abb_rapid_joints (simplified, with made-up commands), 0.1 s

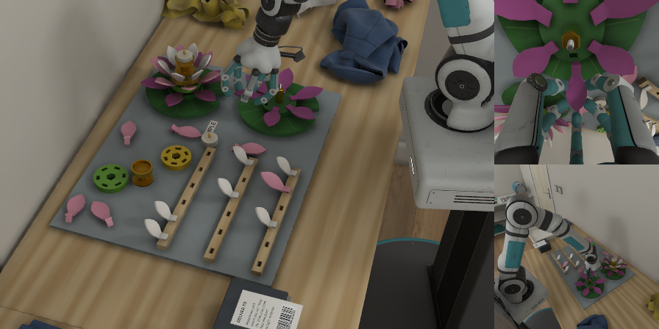R joints 27 19 125 29 26 -104, 510 -167 86, 29 9 -95, 57 78 25, 45, tips 0 -35 146, 33 -11 146, 11 16 146, -22 29 147, -18 -6 146. Torso joints 622. Base. Camera 488 1230 1246, 0 -71 -71, -100 -3 3
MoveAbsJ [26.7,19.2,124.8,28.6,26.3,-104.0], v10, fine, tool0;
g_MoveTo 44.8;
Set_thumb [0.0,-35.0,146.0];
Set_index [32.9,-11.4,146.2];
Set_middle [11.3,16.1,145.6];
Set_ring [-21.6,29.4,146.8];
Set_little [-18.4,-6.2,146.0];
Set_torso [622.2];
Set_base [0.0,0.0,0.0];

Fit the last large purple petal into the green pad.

MoveAbsJ [27.7,19.5,124.9,28.8,26.1,-106.0], v100, fine, tool0;
g_MoveTo 29.9;
Set_thumb [0.0,-31.2,145.1];
Set_index [28.2,-10.7,144.8];
Set_middle [9.3,12.1,143.6];
Set_ring [-20.9,28.8,146.8];
Set_little [-13.9,-6.3,144.0];
Set_base [-0.1,-0.2,0.0];
